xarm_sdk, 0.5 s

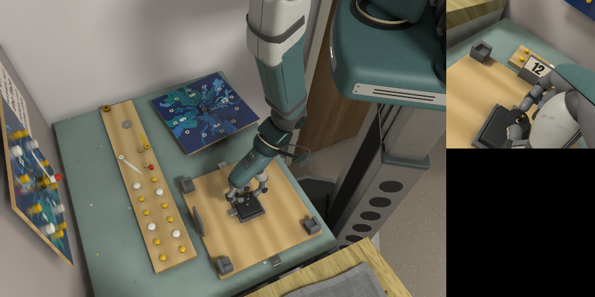R 283 308 56, -12 18 -98, 83 56 1, 12, tips 17 27 107, 17 65 109, 6 44 68. Base. Camera 254 742 840, 12 -59 -80, -98 -19 -1
arm.set_servo_cartesian([283.1, 308.1, 56.0, 179.7, -12.5, 124.3])
arm.set_gripper_position(110)
arm.move_thumb(17.3, 26.8, 106.9)
arm.move_index(17.3, 64.9, 108.7)
arm.move_middle(6.3, 43.5, 67.7)
base.move(0.0, 0.0, 0.0)

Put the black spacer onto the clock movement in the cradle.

arm.set_servo_cartesian([283.2, 307.6, 29.4, 179.6, -12.5, 124.3])
arm.set_gripper_position(84)
arm.move_thumb(17.3, 28.2, 105.4)
arm.move_index(17.8, 61.1, 107.3)
arm.move_middle(6.3, 44.0, 67.3)
base.move(-0.3, 0.0, 0.0)
